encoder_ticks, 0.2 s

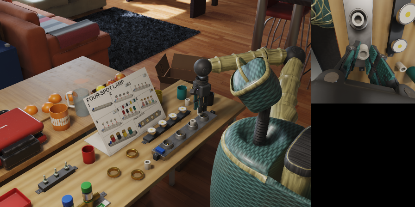R joints 144 69 51 132 -69 -88 -14, 506 -315 107, 0 -1 -100, 94 -34 0, 24. Torso joints 491. Base. Camera -328 1010 1120, 55 -64 -54, -76 -65 -1
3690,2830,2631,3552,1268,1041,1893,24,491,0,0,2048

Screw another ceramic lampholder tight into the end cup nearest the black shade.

3696,2851,2624,3556,1259,1031,1883,0,491,0,0,2048
